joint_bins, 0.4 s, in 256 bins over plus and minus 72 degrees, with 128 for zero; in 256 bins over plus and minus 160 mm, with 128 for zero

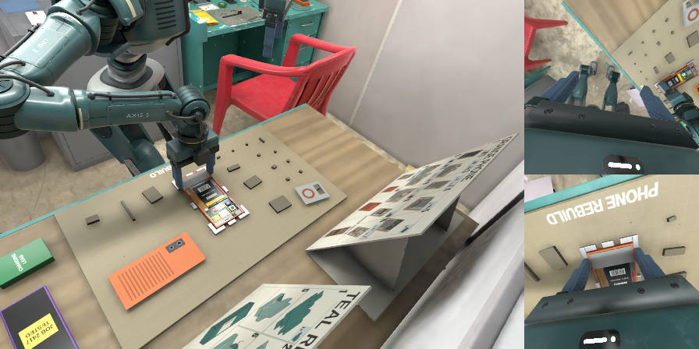R joints 61 85 -77 129 78 -79 -100, 317 -343 32, 0 0 -100, 58 82 0, 78. L joints 111 6 -86 83 -70 98 -101, 414 -48 273, 0 0 -100, 0 -100 0, 110. Torso joints 404. Base. Camera 543 -834 614, -9 69 -72, 96 25 12

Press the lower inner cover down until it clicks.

129 128 129 128 129 127 128 180 128 128 128 128 128 128 128 255 128 128 128 128
